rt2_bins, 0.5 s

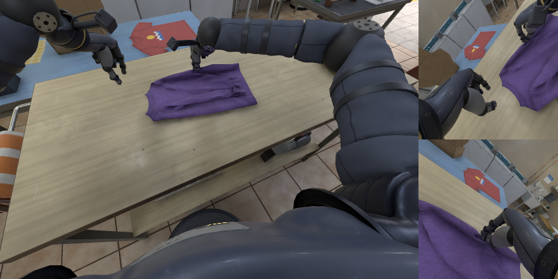R 686 -118 921, 18 1 -98, 98 3 18, 0, tips 15 39 125, 25 48 125, 7 51 126, -10 43 56, -22 42 51. L 579 131 1002, 0 -1 -100, -96 27 0, 18, tips 15 -24 125, 15 -70 126, 7 -44 75, -10 -40 66, -22 -39 60. Base. Head -15 58. Camera 117 -18 1294, 51 -14 -85, -26 -97 0

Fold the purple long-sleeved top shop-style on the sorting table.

0 96 129 125 133 93 121 255 128 128 128 128 128 128 128 128 128 128 128 128 128 128 128 128 128 128 128 128 128 207 128 128 128 128 128 128 128 128 128 128 128 128 128 128 128 128 128 128 128 128
